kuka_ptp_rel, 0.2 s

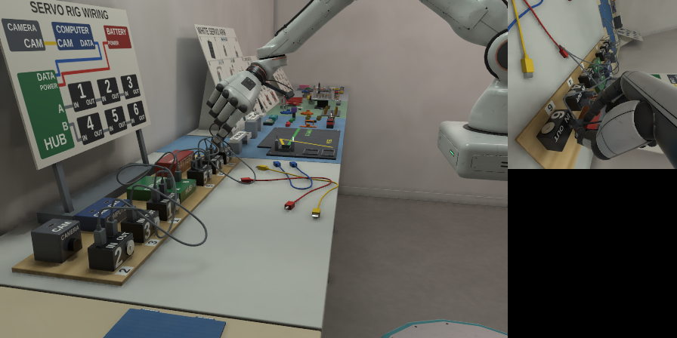R joints 16 47 83 -95 -66 31, 784 -14 90, 60 10 -80, -10 99 5, 0, tips 34 52 175, 31 90 180, 8 53 98, -14 52 85, -30 52 79. Torso joints 584. Base. Camera 407 1161 344, 22 -94 -28, -97 -23 1

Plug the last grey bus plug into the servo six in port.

PTP_REL {A1 -0.96, A2 -0.10, A3 -2.10, A4 -4.52, A5 0.69, A6 8.84}
SET_index({index_x -1.8, index_y 1.4, index_z -0.4})
